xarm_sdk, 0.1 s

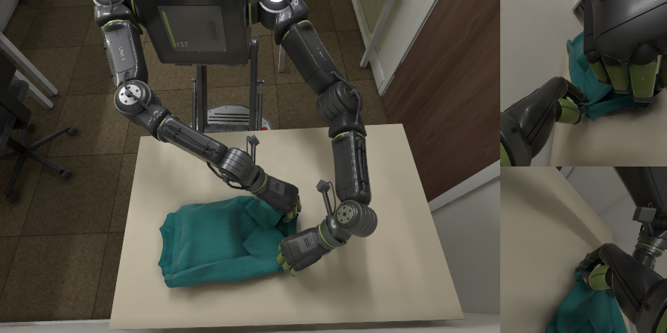R 518 266 28, 20 8 -98, 11 99 10, 0, tips 10 53 118, 23 55 125, 3 60 127, -13 52 122, -27 54 109. L 645 287 26, 16 -5 -99, -34 93 -10, 0, tips 13 -47 122, 21 -58 125, 3 -59 125, -13 -54 122, -28 -55 109. Base. Camera 759 220 780, -43 -7 -90, -7 100 -4
right.set_servo_cartesian([518.3, 265.8, 28.4, 173.9, 10.6, 172.5])
right.set_gripper_position(0)
right.move_thumb(10.4, 52.8, 118.4)
right.move_index(22.9, 55.0, 124.7)
right.move_middle(2.5, 60.2, 127.1)
right.move_ring(-12.8, 52.1, 122.1)
right.move_little(-27.4, 54.0, 109.2)
left.set_servo_cartesian([645.2, 287.2, 25.6, -173.9, 7.4, -159.0])
left.set_gripper_position(0)
left.move_thumb(13.0, -46.5, 121.6)
left.move_index(21.5, -57.6, 125.1)
left.move_middle(3.5, -59.4, 125.5)
left.move_ring(-12.7, -53.6, 121.6)
left.move_little(-27.8, -55.2, 109.1)
base.move(0.0, 0.0, 0.0)

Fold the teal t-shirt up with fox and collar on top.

right.set_servo_cartesian([517.8, 266.0, 28.1, 173.9, 10.7, 172.5])
right.set_gripper_position(62)
right.move_thumb(15.3, 34.1, 124.4)
right.move_index(21.3, 59.4, 125.2)
right.move_middle(4.1, 59.7, 125.1)
right.move_ring(-12.8, 59.9, 121.6)
right.move_little(-27.4, 60.7, 109.2)
left.set_servo_cartesian([644.9, 286.8, 25.5, -173.7, 7.5, -159.0])
left.move_thumb(16.6, -53.0, 118.6)
left.move_index(20.7, -51.0, 122.6)
left.move_middle(3.9, -54.4, 123.4)
left.move_ring(-12.7, -56.6, 121.6)
left.move_little(-27.8, -58.7, 109.1)
base.move(0.0, 0.1, 0.0)
